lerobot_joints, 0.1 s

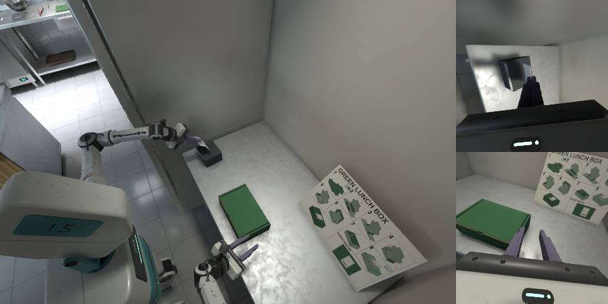R joints 118 31 -139 133 17 -63 122, 517 -111 130, 82 19 -53, 23 -97 1, 40. L joints 118 91 -113 114 68 -55 -56, 528 467 182, 70 5 -71, 71 5 71, 0. Torso joints 401. Base. Camera 350 -320 1066, 25 57 -78, 89 -46 -4
{"right_j1.pos": 118.5, "right_j2.pos": 30.9, "right_j3.pos": -138.8, "right_j4.pos": 133.4, "right_j5.pos": 17.1, "right_j6.pos": -63.1, "right_j7.pos": 121.9, "right_grip.pos": 31, "left_j1.pos": 117.7, "left_j2.pos": 91.5, "left_j3.pos": -113.5, "left_j4.pos": 114.1, "left_j5.pos": 68.1, "left_j6.pos": -54.7, "left_j7.pos": -56.5, "left_grip.pos": 0, "t1.pos": 400.8, "forward.pos": 0.0, "left.pos": 0.0, "turn_left.pos": 0.0}

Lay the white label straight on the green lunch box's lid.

{"right_j1.pos": 118.5, "right_j2.pos": 30.9, "right_j3.pos": -138.8, "right_j4.pos": 133.5, "right_j5.pos": 17.1, "right_j6.pos": -63.1, "right_j7.pos": 121.9, "right_grip.pos": 31, "left_j1.pos": 118.3, "left_j2.pos": 90.0, "left_j3.pos": -111.8, "left_j4.pos": 112.7, "left_j5.pos": 69.9, "left_j6.pos": -56.5, "left_j7.pos": -57.3, "left_grip.pos": 0, "t1.pos": 400.7, "forward.pos": -0.1, "left.pos": 0.0, "turn_left.pos": 0.0}
